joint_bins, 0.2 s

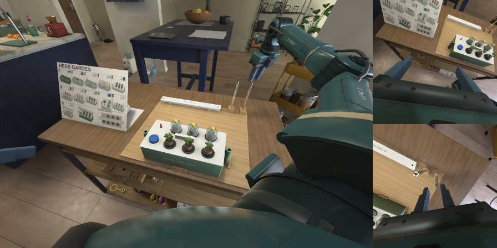R joints 93 76 -79 50 -96 92 -15, 432 -680 231, 16 -3 -99, -19 -98 0, 28. L joints 122 68 -105 131 -87 50 -158, 429 149 319, 50 -51 -70, -71 -71 1, 110. Torso joints 380. Base. Head -35 44. Camera 97 -48 532, 59 -42 -69, -58 -82 0

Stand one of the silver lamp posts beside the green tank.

129 126 128 122 127 128 124 66 128 128 128 128 128 128 128 255 128 128 128 128 128 128
